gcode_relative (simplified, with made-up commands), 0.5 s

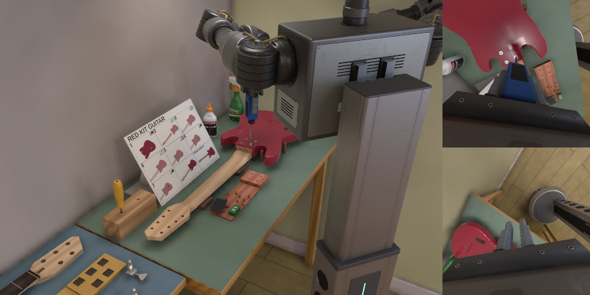R 391 -340 294, 0 0 -100, -100 1 0, 16. L 563 57 245, 0 0 -100, -100 1 0, 42. Base. Camera -876 678 951, 82 -28 -49, -33 -94 -1

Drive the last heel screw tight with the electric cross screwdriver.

T1 G91 G1 X0.0 Y0.0 Z0.0 A0.0 B0.0 C0.0 S14.9
T2 G91 G1 X0.5 Y-0.4 Z-6.4 A0.0 B0.0 C0.0 S32.1
